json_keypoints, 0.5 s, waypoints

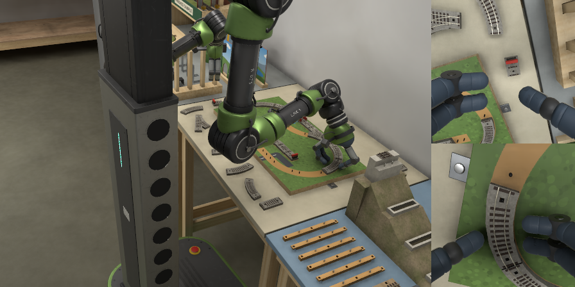R 404 -266 874, 1 -4 -100, -27 96 -4, 35, tips 0 -27 129, 12 25 131, -12 26 131. L 300 270 974, 0 0 -100, 50 87 0, 28, tips 0 23 130, 12 -22 131, -12 -22 131. Base. Camera -514 -960 1663, 47 69 -55, 84 -54 4
{"right": {"points": [403.1, -261.8, 994.4, 411.7, -292.5, 875.5, 396.7, -239.6, 873.5], "thumb": [0.0, -26.6, 129.2], "index": [11.5, 25.3, 130.6], "middle": [-11.5, 25.7, 130.7]}, "left": {"points": [299.5, 270.3, 1094.4, 311.7, 291.1, 974.4, 287.6, 249.5, 974.4], "thumb": [0.0, 23.3, 129.8], "index": [11.5, -21.8, 130.9], "middle": [-11.5, -21.8, 131.1]}, "base": [0.0, 0.0, 0.000]}

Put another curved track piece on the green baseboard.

{"right": {"points": [405.4, -262.8, 1018.7, 413.7, -293.4, 899.8, 399.0, -240.6, 897.8], "thumb": [0.0, -26.7, 129.1], "index": [11.5, 25.8, 130.5], "middle": [-11.5, 25.9, 130.6]}, "left": {"points": [299.5, 270.3, 1094.4, 311.8, 291.2, 974.4, 287.7, 249.5, 974.4], "thumb": [0.0, 23.4, 129.7], "index": [11.5, -21.9, 130.9], "middle": [-11.5, -21.9, 131.0]}, "base": [0.0, 0.1, 0.000]}
